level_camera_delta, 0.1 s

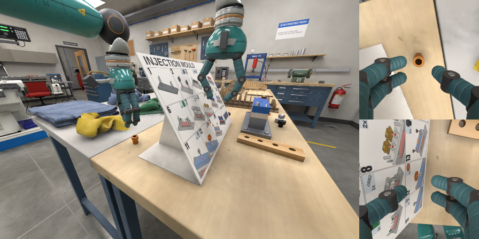R 107 56 328, -1 100 1, 91 1 -41, 30, tips 0 -24 145, 12 23 147, -12 23 147. L -161 137 347, -1 100 0, -66 0 75, 31, tips 0 25 145, 12 -23 146, -12 -23 146. Base. Head 7 22. Camera 1079, 0 37 93, 100 0 0

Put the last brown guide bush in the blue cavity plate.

R500500500500500500501i500500500m500500500 L510509512501500500501t500500500i500500500m500500500 B500500500 E500500
